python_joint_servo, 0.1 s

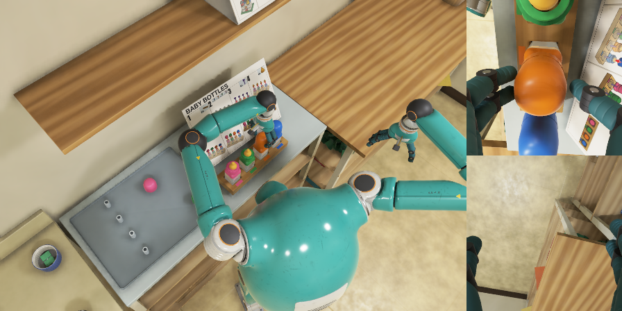R joints 84 146 -58 135 128 -95 -26, 150 -429 282, 0 0 -100, 75 66 0, 126, tips 0 -75 146, 12 74 147, -12 74 147. L joints 102 26 -75 85 -81 89 105, 421 -59 152, -2 -1 -100, 91 42 -2, 53, tips 0 35 145, 12 -35 146, -12 -35 146. Torso joints 487. Base. Camera -305 346 1453, 46 -18 -87, -34 -94 2
right.servo_j([1.468, 2.543, -1.011, 2.364, 2.234, -1.665, -0.457])
right.gripper.move(0.126)
right.move_thumb(0.000, -0.075, 0.146)
right.move_index(0.012, 0.074, 0.147)
right.move_middle(-0.012, 0.074, 0.147)
left.servo_j([1.788, 0.449, -1.309, 1.480, -1.419, 1.555, 1.830])
left.gripper.move(0.053)
left.move_thumb(0.000, 0.035, 0.145)
left.move_index(0.012, -0.035, 0.146)
left.move_middle(-0.012, -0.035, 0.146)
torso.move(0.487)
base.move(0.000, 0.000, 0.000)

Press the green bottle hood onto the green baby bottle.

right.servo_j([1.467, 2.542, -1.011, 2.364, 2.233, -1.664, -0.457])
left.gripper.move(0.055)
left.move_thumb(0.000, 0.037, 0.145)
left.move_index(0.012, -0.036, 0.147)
left.move_middle(-0.012, -0.036, 0.146)
